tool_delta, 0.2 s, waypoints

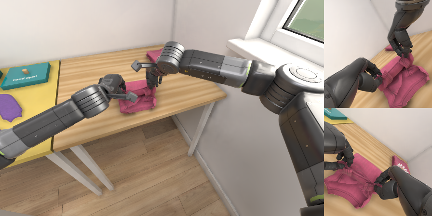R -34 391 489, -9 100 4, -36 -7 93, 0, tips 17 45 122, 21 59 126, 4 55 125, -13 50 122, -27 52 110. L -153 390 446, 6 89 45, 3 45 -89, 0, tips 17 -44 122, 22 -59 126, 4 -56 125, -13 -51 122, -27 -53 109. Base. Camera 478, 2 73 68, 100 -3 0

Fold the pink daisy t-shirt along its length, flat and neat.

R501497496500500500500t502521490i499481492m501493497r500500500l500500500 L501502495500500500500t501481491i498517493m500507496r500500500l500500500 B500500500
